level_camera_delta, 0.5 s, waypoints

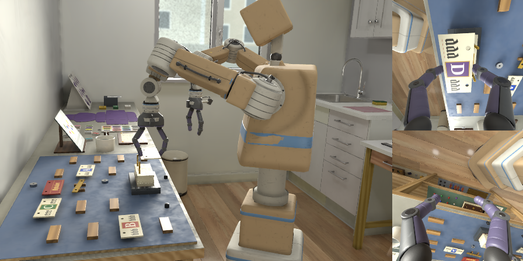R 5 368 1613, 0 100 0, 47 0 -88, 68, tips 0 -43 146, 0 42 147. L -149 380 1283, 1 100 -1, -97 0 -23, 53, tips 0 36 146, 0 -34 147. Base. Camera 518, 1 22 97, 100 -3 0

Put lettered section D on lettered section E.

R500500499500500500501t500499500i500501500 L497502507501501501486t500493499i500511499 B500500500
